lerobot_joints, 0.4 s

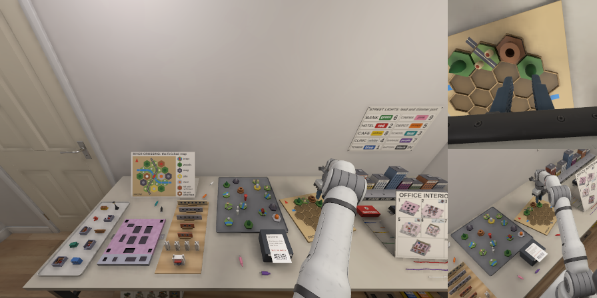R joints 36 62 54 0 64 -38, 643 -423 84, 0 1 -100, 3 -100 -1, 27. Torso joints 493. Base. Camera 14 150 770, 87 0 -50, 0 -100 0
{"j1.pos": 36.0, "j2.pos": 62.2, "j3.pos": 54.0, "j4.pos": 0.4, "j5.pos": 63.9, "j6.pos": -38.1, "grip.pos": 24, "t1.pos": 492.8, "forward.pos": 0.0, "left.pos": 0.0, "turn_left.pos": 0.0}

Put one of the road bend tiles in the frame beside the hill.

{"j1.pos": 29.4, "j2.pos": 52.6, "j3.pos": 70.7, "j4.pos": 0.1, "j5.pos": 57.1, "j6.pos": -33.2, "grip.pos": 24, "t1.pos": 492.8, "forward.pos": 0.0, "left.pos": 0.0, "turn_left.pos": 0.0}
